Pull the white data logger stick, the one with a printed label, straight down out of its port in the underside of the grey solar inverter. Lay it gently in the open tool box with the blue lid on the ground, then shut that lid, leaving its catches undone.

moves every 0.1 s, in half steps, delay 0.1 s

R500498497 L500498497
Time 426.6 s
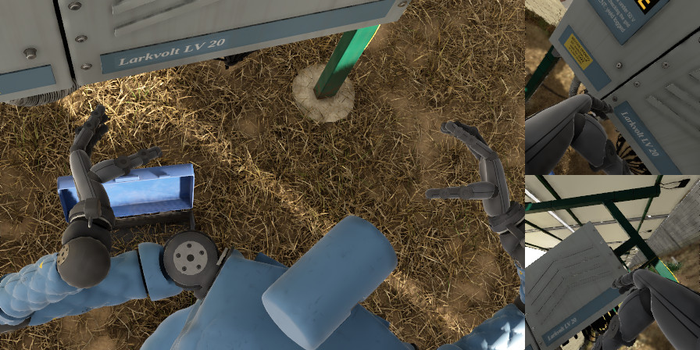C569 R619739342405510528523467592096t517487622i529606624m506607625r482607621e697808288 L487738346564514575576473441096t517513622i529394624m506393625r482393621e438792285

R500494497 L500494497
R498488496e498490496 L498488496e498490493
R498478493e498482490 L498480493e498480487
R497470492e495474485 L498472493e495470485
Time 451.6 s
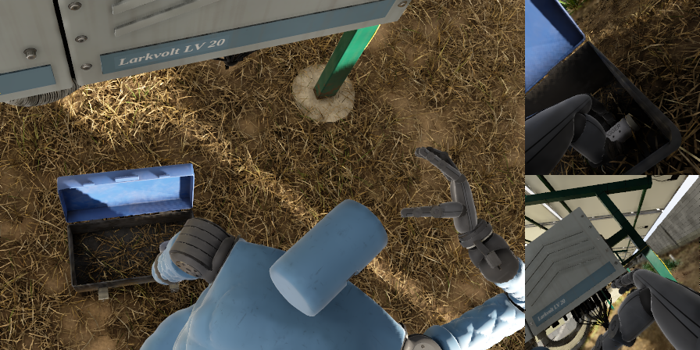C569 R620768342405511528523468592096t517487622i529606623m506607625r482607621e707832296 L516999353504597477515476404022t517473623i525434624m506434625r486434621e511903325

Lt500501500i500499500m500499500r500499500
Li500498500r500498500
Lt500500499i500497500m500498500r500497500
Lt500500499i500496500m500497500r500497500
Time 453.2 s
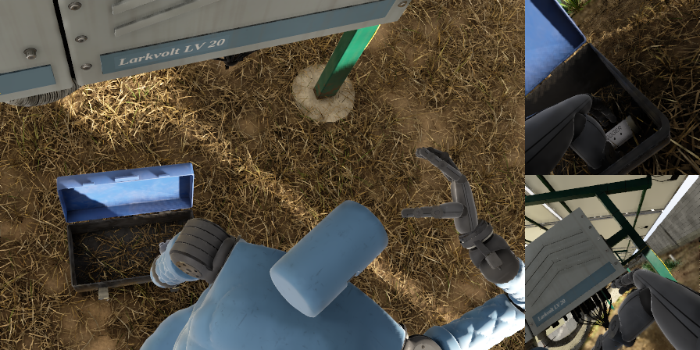C569 R620768342405510528523468592096t517487622i529606623m506607625r482607621e707832296 L516999352503598478515478404058t517489623i527416624m506413624r484417621e510903323

L500500503m500492503
L499498501i501492499m500496501
L500492503i499507501m500503500
L497476506500500500500i498518502m500504499
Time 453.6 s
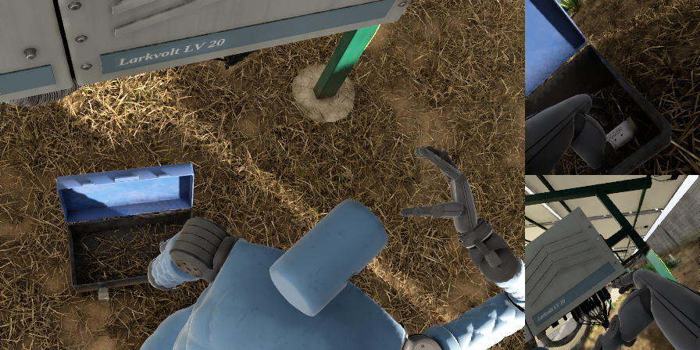C569 R620768343405511528523468592096t517487622i529606623m506607625r482607621e707832296 L516999353503597478515477404069t517489623i529398623m506410625r484417621e507903321

L496454510507500501500i498516501
L492432520511500503500i499506500m500504499
L492418529516500501500t500498500m500501500
L481410532520500502500t500490500i500504500m500503500
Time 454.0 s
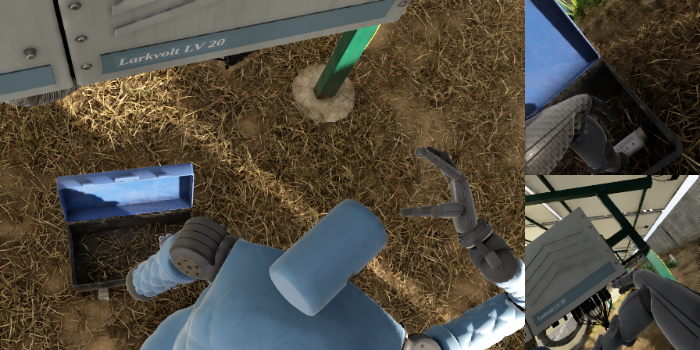C569 R620768342405511528523468592096t517487622i529606623m506607625r482607621e707832296 L515999357502599484516484403058t517490623i527415624m506416624r484417621e495899314

L468406531521500504500t500500501i500502500m500501500e427458470
L457406525523500505500t500503500e430454472
L450408524524500504500
L448408523524500504500
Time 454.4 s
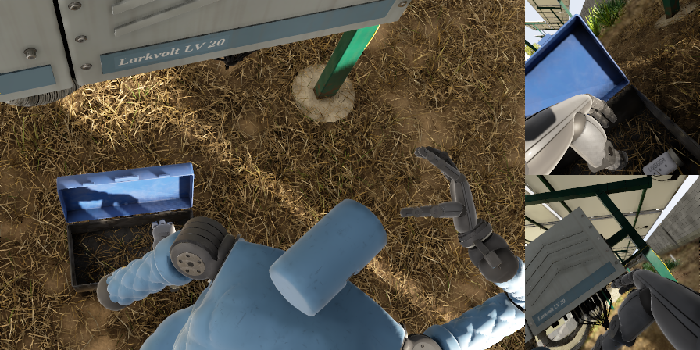C569 R620768342405511528523468592096t517487622i529606623m506607625r482607621e707832296 L508998363499600500516500401055t517488624i527417624m506417624r484417621e478890307

L447406524524500504500
L447406524524500504500e450446477
L447408524524500504500e454446481
L445408523524500504500e458446483
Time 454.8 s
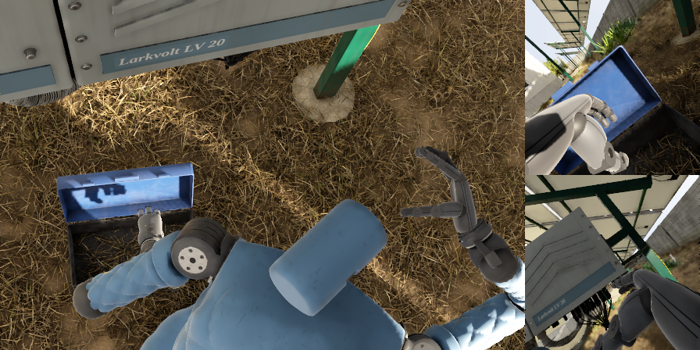C569 R620768342405511528523468592096t517487622i529606623m506607625r482607621e707832296 L497978370497598517515517403057t517490623i527417624m506417624r484417621e466879300

L447408521524500504500e464446480
L451412523524500504500e470450482
L455420521521500504500e474454487
L464438515517500502500e481466493
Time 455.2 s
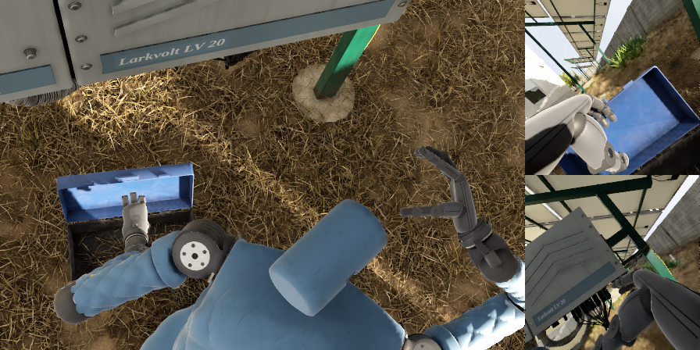C569 R620768342405511528523468592096t517487622i529606623m506607625r482607621e707832296 L486959375494594533515534407057t517490623i527417624m506417624r484417621e458866296

L475456509513500501500
L486476506507500501500
hold
L500496500
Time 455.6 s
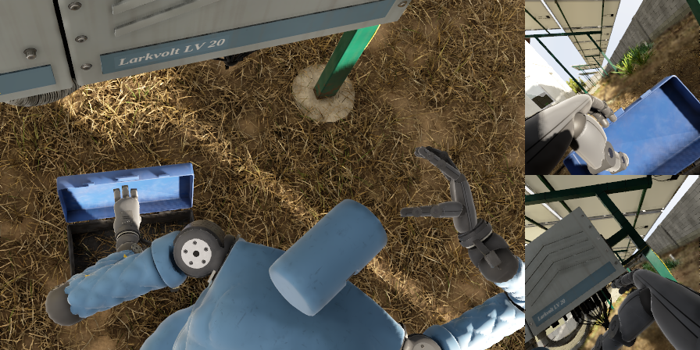C569 R620768342405511528523468592096t517487622i529606623m506607625r482607621e707832296 L481951377493591540514540410057t517490623i527417624m506417624r484417621e455860295

hold
L499496501
L496492518504500501500
L493486540507500501500
L488484563507500501500
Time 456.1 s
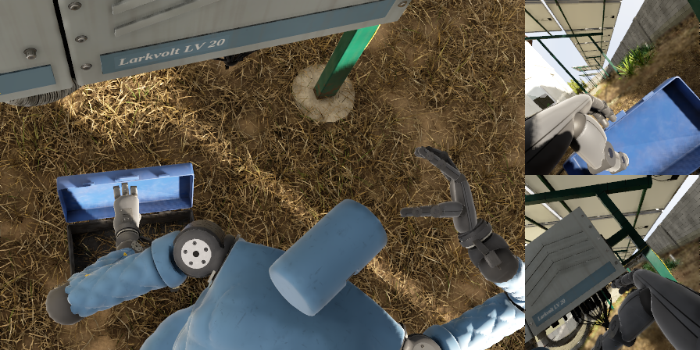C569 R620768342405511528523468592096t517487622i529606623m506607625r482607621e707832296 L481950381493591542514542411057t517490623i527417624m506417624r484417621e455861295

L485486577508500500500
L484504581507500501500e503530555
L485524577
L488544560
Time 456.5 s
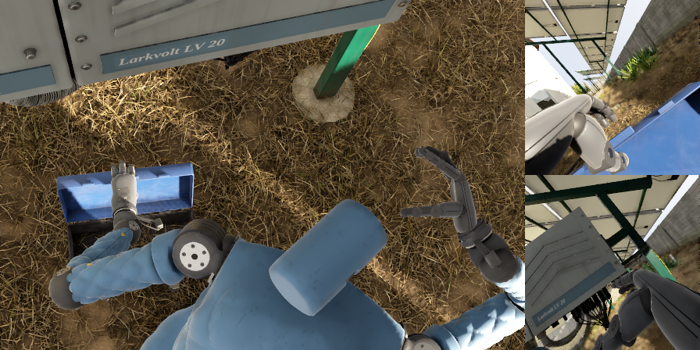C569 R620768342405511528523468592096t517487622i529606623m506607625r482607621e707832296 L478950398492588546513547413057t517490623i527417624m506417624r484417621e455865304

L493556537
L498558517
L500552500
L504532479503498500500
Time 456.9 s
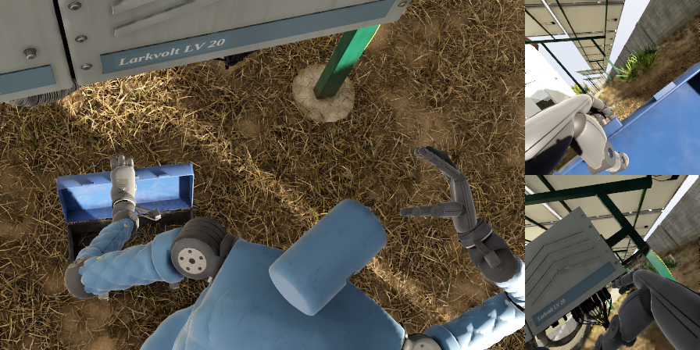C569 R620768342405511528523468592096t517487622i529606623m506607625r482607621e707832296 L476963405492588546513547413057t517490623i527417624m506417624r484417621e461876311

L507508460504498501500e505502483
L508490447504500501500
L510480443507500501500
L511478433510498501500i500503500
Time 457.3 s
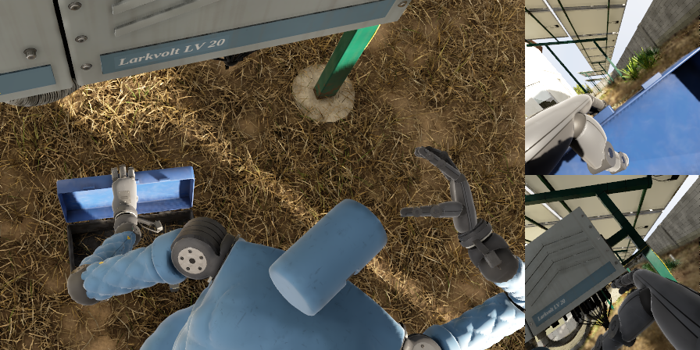C569 R620768342405511528523468592096t517487622i529606623m506607625r482607621e707832296 L478964397492587549514550414058t517490623i527415624m506417624r484417621e463877308

L513480425511494503500
L516486422514494502500i500504500
L516492419517494502500
L516498419516492504500
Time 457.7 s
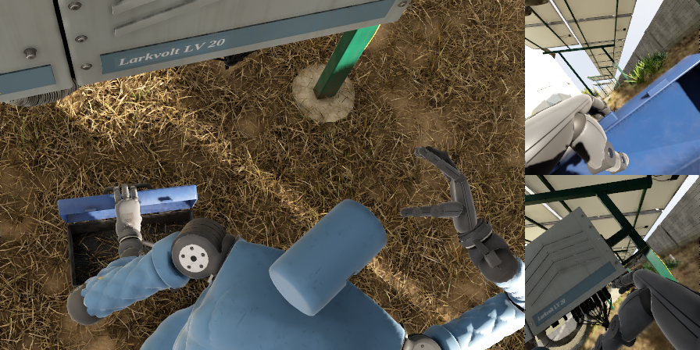C569 R620768342405511528523468592096t517487622i529606623m506607625r482607621e707832296 L481961381488581557516558420056t517490623i527418624m506417624r484417621e464874297

L515504423516492504500i500499500
L512508429513494504500
L509510435509494503500
L506510445506494500500
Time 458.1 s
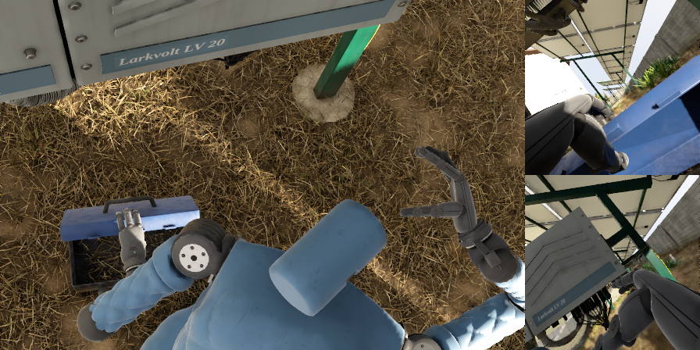C569 R620768342405511528523468592096t517487622i529606623m506607625r482607621e707832296 L483962365483575564518566428056t517490623i527417624m506417624r484417621e470876288

L500508459504496501500
L498504479t500499500
L498500493500498500500
Lt500498500
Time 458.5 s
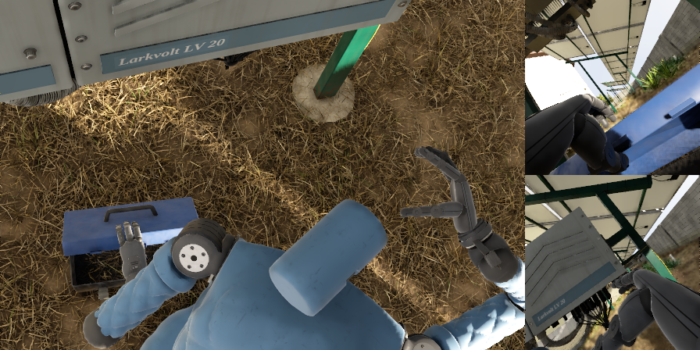C569 R620768342405511528523468592096t517487622i529606623m506607625r482607621e707832296 L483964357481573566520568430058t517491623i527417624m506417624r484417621e474877284

hold
L499498499t500501500i500497500m500497500r500497500
L497510489496494499500t499507500i501491500m500492500r499491500
L497524480494488497500t499515500i501486500m500487500r499486500
L496538472493484496500t500521498i502484500m500484500r499485500
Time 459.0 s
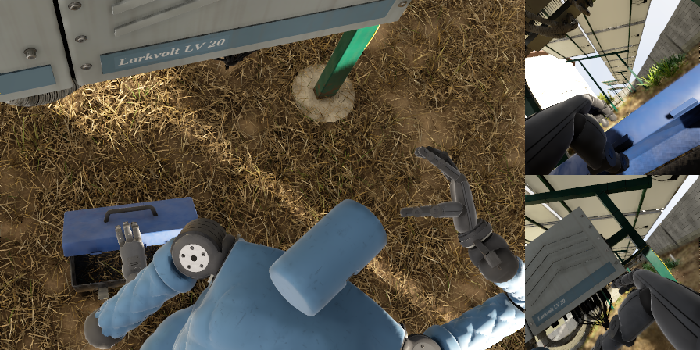C569 R620768342405511528523468592096t517487622i529606623m506607625r482607621e707832296 L483965356480574564522567429063t517493623i527414624m506413624r484413621e474878284

L496548466491482497500t501521495i501486499m500484500r499488500
L498552468491484497500t501515494i501491499r499492500
L499552472494488497500r499494500
L501552473494492497500t501502498
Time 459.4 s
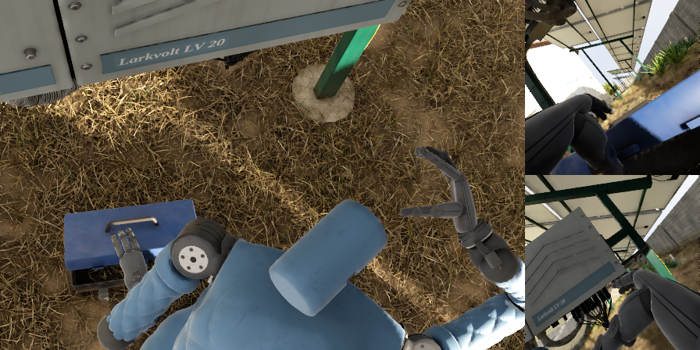C569 R620768342405511528523468592096t517487622i529606623m506607625r482607621e707832296 L482975349474578557532563429096t517519619i529394624m506394625r482397621e482883283

L502550474494492497500t501496502
L501542482497494497500t501492504e525528529
L501536484497494497500t501489505e522526529
L500532489t501488504
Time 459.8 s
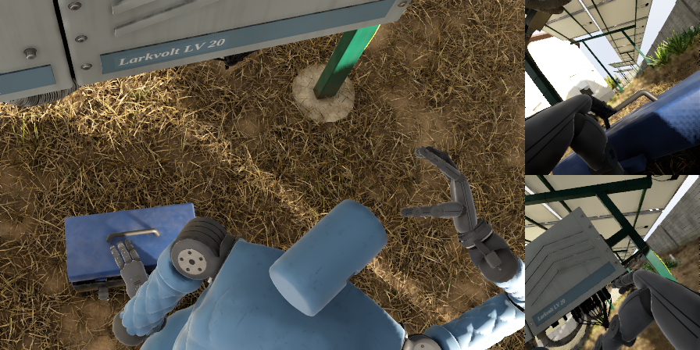C569 R620768342405511528523468592096t517487622i529606623m506607625r482607621e707832296 L482987344472580553537560429096t517520618i529395624m506393624r482393621e489890288

L500528492497496500500t501488504
L498524493t501489503
L497520494499498499500
L497516494t500491502
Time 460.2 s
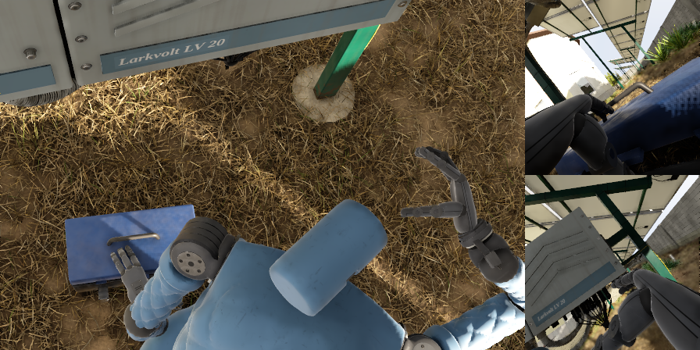C569 R620768342405511528523468592096t517487622i529606623m506607625r482607621e707832296 L483994341471581551539558429096t518511622i529395624m506393624r482393621e496895292

L498512493499500499500t499493502
L500502486496500499500t499496501
L501490482494500497500t498499500
L500464486t499501499
